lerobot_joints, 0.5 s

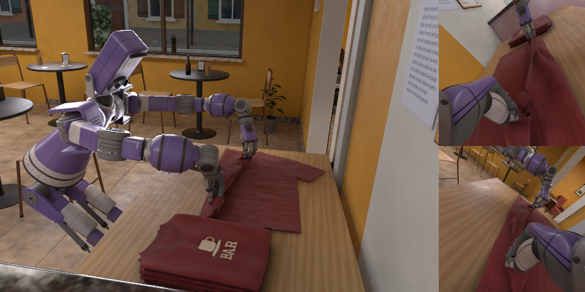R joints -45 139 69 58 140 -71 -80, 619 -227 66, 1 0 -100, 7 100 0, 0, tips 14 38 125, 20 52 126, 5 53 126, -13 48 122. L joints 120 30 -77 45 108 -70 -52, 697 182 70, 0 0 -100, -46 89 0, 0, tips 15 -38 125, 22 -52 126, 4 -49 125, -12 -47 122. Torso joints 279. Base. Camera 831 -1323 698, -16 92 -36, 98 18 3
{"right_j1.pos": -45.1, "right_j2.pos": 138.8, "right_j3.pos": 69.1, "right_j4.pos": 58.5, "right_j5.pos": 140.4, "right_j6.pos": -71.4, "right_j7.pos": -79.9, "right_grip.pos": 0, "right_thumb_x.pos": 14.4, "right_thumb_y.pos": 37.7, "right_thumb_z.pos": 124.6, "right_index_x.pos": 20.2, "right_index_y.pos": 51.6, "right_index_z.pos": 126.0, "right_middle_x.pos": 4.9, "right_middle_y.pos": 53.0, "right_middle_z.pos": 125.7, "right_ring_x.pos": -12.5, "right_ring_y.pos": 47.8, "right_ring_z.pos": 122.3, "left_j1.pos": 120.5, "left_j2.pos": 30.0, "left_j3.pos": -76.8, "left_j4.pos": 45.0, "left_j5.pos": 107.9, "left_j6.pos": -70.1, "left_j7.pos": -52.3, "left_grip.pos": 0, "left_thumb_x.pos": 15.1, "left_thumb_y.pos": -38.0, "left_thumb_z.pos": 125.1, "left_index_x.pos": 21.5, "left_index_y.pos": -52.4, "left_index_z.pos": 126.3, "left_middle_x.pos": 4.4, "left_middle_y.pos": -49.4, "left_middle_z.pos": 124.9, "left_ring_x.pos": -12.4, "left_ring_y.pos": -46.9, "left_ring_z.pos": 122.0, "t1.pos": 279.4, "forward.pos": 0.0, "left.pos": 0.0, "turn_left.pos": 0.0}

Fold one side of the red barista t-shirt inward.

{"right_j1.pos": -37.7, "right_j2.pos": 130.4, "right_j3.pos": 67.8, "right_j4.pos": 74.1, "right_j5.pos": 138.1, "right_j6.pos": -70.3, "right_j7.pos": -72.5, "right_grip.pos": 0, "right_thumb_x.pos": 19.2, "right_thumb_y.pos": 72.5, "right_thumb_z.pos": 106.7, "right_index_x.pos": 19.2, "right_index_y.pos": 29.9, "right_index_z.pos": 115.7, "right_middle_x.pos": 5.0, "right_middle_y.pos": 41.7, "right_middle_z.pos": 119.7, "right_ring_x.pos": -12.4, "right_ring_y.pos": 48.0, "right_ring_z.pos": 122.0, "left_j1.pos": 123.5, "left_j2.pos": 39.5, "left_j3.pos": -75.8, "left_j4.pos": 64.3, "left_j5.pos": 105.9, "left_j6.pos": -71.4, "left_j7.pos": -39.6, "left_grip.pos": 1, "left_thumb_x.pos": 19.6, "left_thumb_y.pos": -74.2, "left_thumb_z.pos": 106.5, "left_index_x.pos": 18.6, "left_index_y.pos": -28.5, "left_index_z.pos": 115.3, "left_middle_x.pos": 4.9, "left_middle_y.pos": -40.6, "left_middle_z.pos": 119.2, "left_ring_x.pos": -12.4, "left_ring_y.pos": -46.8, "left_ring_z.pos": 122.0, "t1.pos": 279.4, "forward.pos": 0.0, "left.pos": 0.1, "turn_left.pos": 0.0}
